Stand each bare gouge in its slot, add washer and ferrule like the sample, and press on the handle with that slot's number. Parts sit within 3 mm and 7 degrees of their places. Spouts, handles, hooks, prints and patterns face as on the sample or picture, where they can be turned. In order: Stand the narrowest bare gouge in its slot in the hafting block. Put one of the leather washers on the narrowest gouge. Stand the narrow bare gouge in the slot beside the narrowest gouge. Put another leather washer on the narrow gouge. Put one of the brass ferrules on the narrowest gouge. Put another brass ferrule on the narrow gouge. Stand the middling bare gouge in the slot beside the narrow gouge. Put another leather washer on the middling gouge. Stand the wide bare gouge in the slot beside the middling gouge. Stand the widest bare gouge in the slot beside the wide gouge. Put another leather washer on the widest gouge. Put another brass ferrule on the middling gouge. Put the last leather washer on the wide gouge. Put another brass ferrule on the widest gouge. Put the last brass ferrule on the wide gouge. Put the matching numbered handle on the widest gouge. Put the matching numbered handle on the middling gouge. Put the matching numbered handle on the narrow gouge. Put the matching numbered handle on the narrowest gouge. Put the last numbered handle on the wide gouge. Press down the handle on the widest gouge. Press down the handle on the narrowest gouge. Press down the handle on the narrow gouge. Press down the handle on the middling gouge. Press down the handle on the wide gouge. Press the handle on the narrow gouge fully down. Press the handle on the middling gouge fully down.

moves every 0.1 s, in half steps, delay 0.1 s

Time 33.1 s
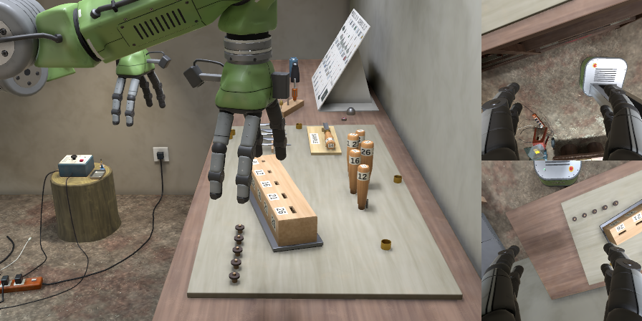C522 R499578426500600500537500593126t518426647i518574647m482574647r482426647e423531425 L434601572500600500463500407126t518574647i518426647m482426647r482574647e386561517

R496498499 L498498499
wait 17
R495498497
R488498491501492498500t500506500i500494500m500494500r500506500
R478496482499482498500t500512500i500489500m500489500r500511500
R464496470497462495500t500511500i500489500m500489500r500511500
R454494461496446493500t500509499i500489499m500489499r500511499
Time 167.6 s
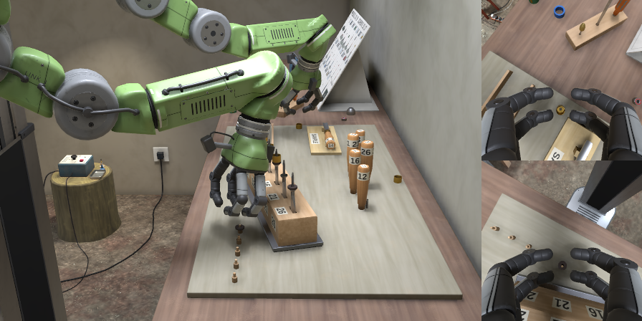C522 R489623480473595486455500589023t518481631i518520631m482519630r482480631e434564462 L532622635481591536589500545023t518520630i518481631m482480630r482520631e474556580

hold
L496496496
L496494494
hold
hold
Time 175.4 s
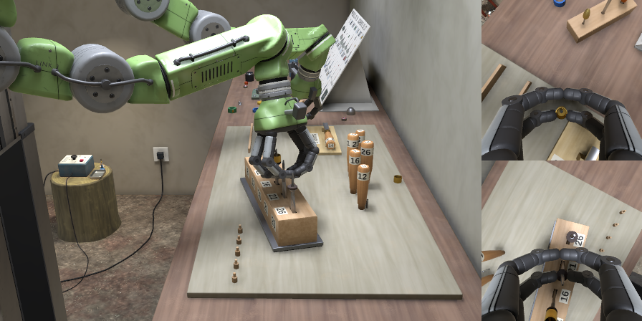C522 R516609486514595472411500455000t518491630i518504630m482515631r482486630e439555468 L532628634482591536589500545000t518508630i518495630m482486631r482514630e474557579

Rt500492501i500510501m500502500r500498500 L496440472498510500500
R498496496t500488502i500515501m500504500r500495500 L495426450496516500500
R498486496t500491500i500514501m500505500 L496424426496522500500
R498474496i500508500 L494434406494526500500
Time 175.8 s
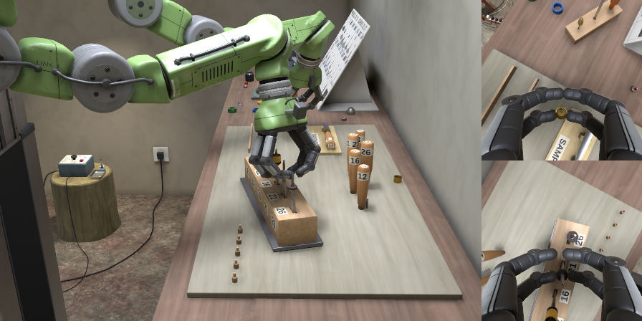C522 R517609486514595472411500455011t518485631i518512631m482516631r482484630e439555468 L532618629485592536592500539000t518508630i518495630m482486631r482514630e471560576

R498462496m500502500 L494448394492528502500
R498454492 L496458390492530502500
R496448472 L498466390494532500500
R495450446 L495472388494536500500
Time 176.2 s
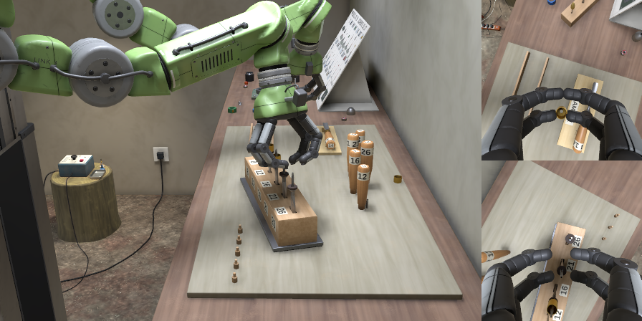C522 R516601484514595473411500455024t518480630i518520631m482520631r482481630e438551467 L532605606493594534599501517000t518508630i518495630m482486631r482514630e462564564

R495462414t500501500 L495476386494538500500
R494476394e482504467 L495478386494538500500
R493492384e480512467 L495482386496538500500
R493500384e482514469 L495484388496540500500
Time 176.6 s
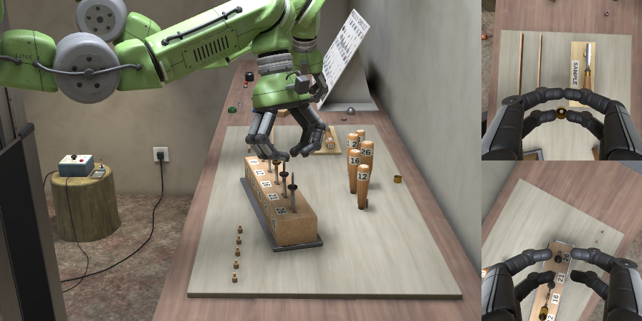C522 R516594469514595473411500455023t518481630i518520631m482520631r482481630e435550462 L532601586501595532600501493000t518508630i518495630m482486631r482514630e458565557

R493508386e486522473 L495486388498540498500
R493512386 L496488390498540498500
R493514388 L496490390498540498500
R493514386 L496490390500540498500
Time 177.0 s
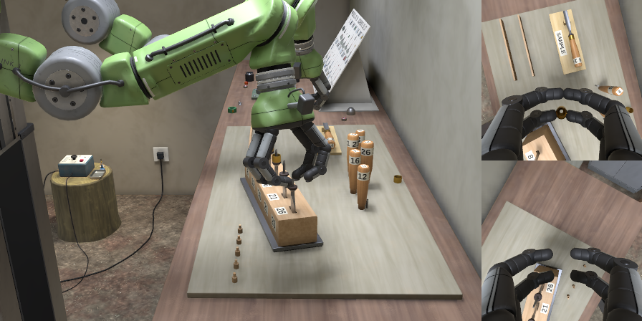C522 R515595446514595473411500455023t518481630i518520631m482520631r482481630e431554456 L531599563511595529594500465000t518508630i518495630m482486631r482514630e452566550

R493518388 L496492390500540496500
R495518388 L496492390502540496500
R494518394 L495492388502538496500
R494516404 L495494388504536496500
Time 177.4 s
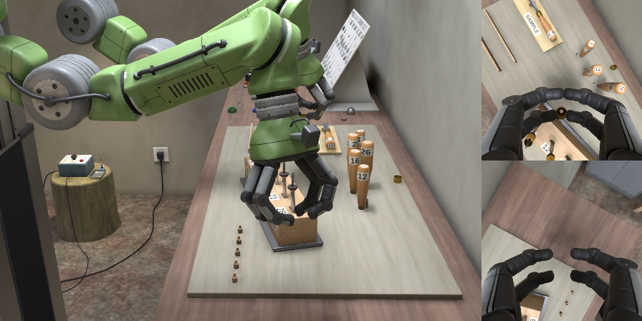C522 R514600419514595473411500455023t518481630i518520631m482520631r482481630e431557450 L531596537522594525578498437000t518508630i518495630m482486631r482514630e449567542

R496512430 L495494388504534496500
R497506456 L495496388504532496500
R497502482 L495494386502530496500
R498500496 L495496386502528496500
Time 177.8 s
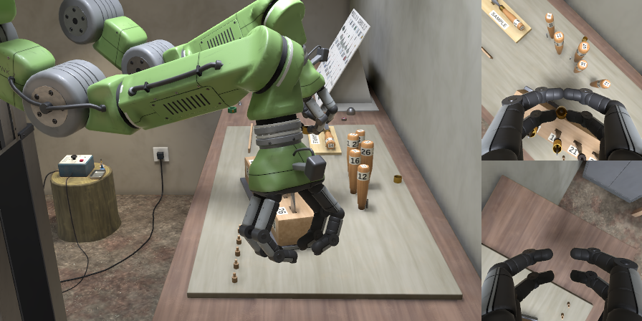C522 R513602406514595473411500455023t518481630i518520631m482520631r482481630e433557447 L531596516530593522563499422000t518508630i518495630m482486631r482514630e449566536

L496494392504524496500
L496496402504520498500
L498496426502514498500
L497498454
